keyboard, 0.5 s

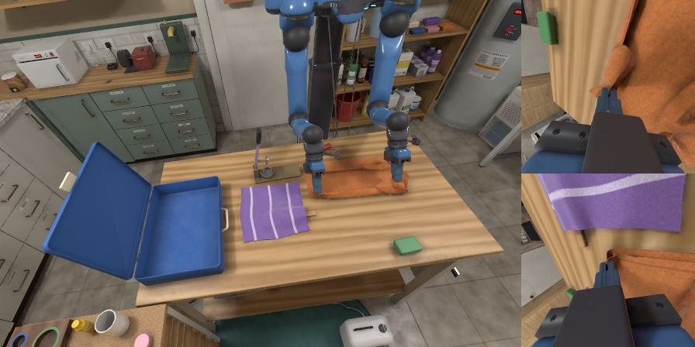R 164 794 585, 8 84 -54, -12 55 83, 3. L 480 779 611, 7 84 -54, -11 55 83, 3. Base. Camera 837, -6 75 65, 100 8 0

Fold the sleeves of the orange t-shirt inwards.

R> a1 f7 w14 k7 l1 x1 L> a3 f12 w21 k7 l1 x3
